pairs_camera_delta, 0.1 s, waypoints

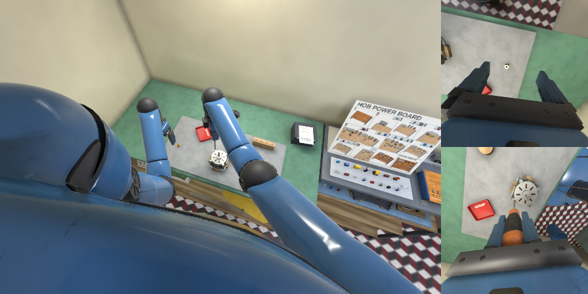R -26 -58 820, 0 50 87, 23 84 -49, 30. L -277 -41 884, 0 50 87, -94 -29 16, 94. Base. Head 25 60. Camera 912, 0 -50 -87

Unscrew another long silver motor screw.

R: position x=-1 y=+1 z=+0 rotation rx=+0.0 ry=+20.2 rz=+35.5 grip=-5 | L: position x=+1 y=-1 z=+0 | base forward=+0 left=+0 turn_left=+0.0 | head pan=-0.1 tilt=+0.0
